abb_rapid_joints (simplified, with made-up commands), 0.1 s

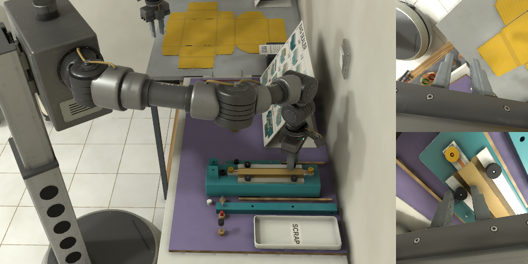R joints 87 47 -103 64 -76 5 166, 575 -489 896, 0 0 -100, -85 -53 0, 29. L joints -60 143 40 107 -54 14 70, 510 340 985, 0 0 -100, 99 11 0, 28. Torso joints 772. Base. Camera -154 -1331 1973, 33 68 -65, 88 -48 -6
T_ROB_R: MoveAbsJ [87.1,47.4,-102.6,64.4,-75.7,4.6,165.9], v10, fine, tool0;
T_ROB_R: g_MoveTo 28.7;
T_ROB_L: MoveAbsJ [-60.0,142.9,39.7,107.1,-54.0,13.8,70.4], v10, fine, tool0;
T_ROB_L: g_MoveTo 28.4;
Set_torso [771.9];
Set_base [0.0,0.0,0.0];

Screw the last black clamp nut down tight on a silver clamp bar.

T_ROB_R: MoveAbsJ [87.3,47.3,-102.5,64.3,-76.0,4.6,166.2], v10, fine, tool0;
T_ROB_R: g_MoveTo 33.7;
T_ROB_L: MoveAbsJ [-60.1,142.9,39.7,107.0,-54.0,13.9,70.3], v10, fine, tool0;
